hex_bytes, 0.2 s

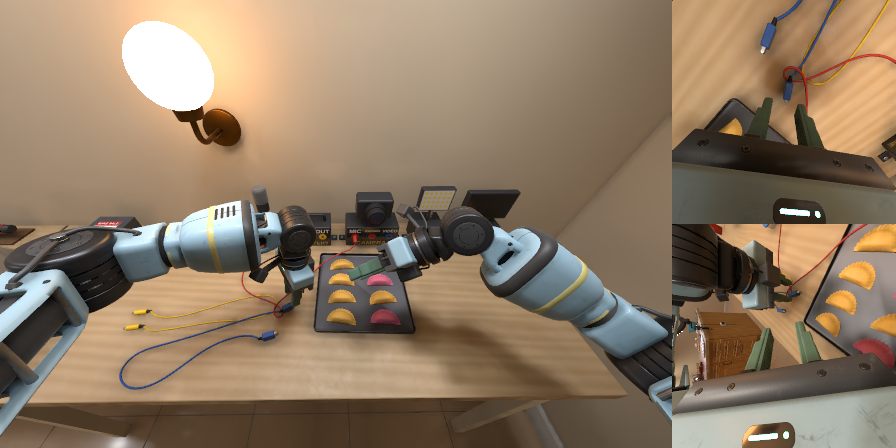R 48 379 277, -79 61 2, 53 67 52, 32. L -109 500 303, -14 99 -10, -52 1 86, 32. Base. Head 0 41. Camera 1383, 0 66 75, 100 0 0

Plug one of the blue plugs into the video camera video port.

800800800800800800B5A7DA8238B48067FF7D7B4F800800800800800
